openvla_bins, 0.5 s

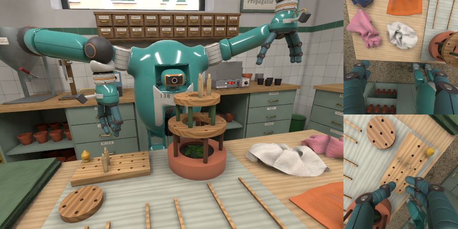R -187 49 516, 3 94 33, -71 -21 67, 19, tips 0 -19 146, 12 18 147, -12 17 146. L 380 -196 579, 4 95 30, -98 10 -16, 126, tips 0 75 145, 12 -74 147, -12 -74 147. Base. Camera 1160, -4 -95 -30

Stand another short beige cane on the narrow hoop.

106 178 144 128 124 126 39 128 128 128 128 128 128 128 128 128 128 128 128 128 128 128 255 128 128 128 128 128 128 128 128 128 128 128 128
